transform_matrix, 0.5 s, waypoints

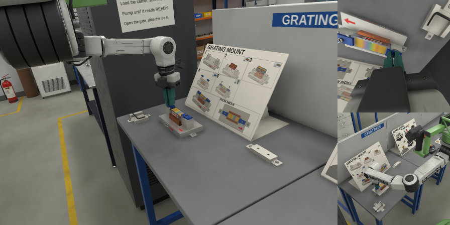R 649 429 82, 0 0 -100, -64 77 -1, 9. Base. Camera 425 -443 447, 21 88 -42, 95 -28 -11
matrix: -0.770 -0.639 0.005 0.649 -0.639 0.770 -0.003 0.429 -0.002 -0.005 -1.000 0.082; gripper: 0.009
base: 0.000 0.000 0.000

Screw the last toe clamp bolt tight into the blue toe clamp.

matrix: -0.623 -0.783 0.005 0.649 -0.783 0.623 -0.002 0.429 -0.002 -0.005 -1.000 0.082; gripper: 0.024
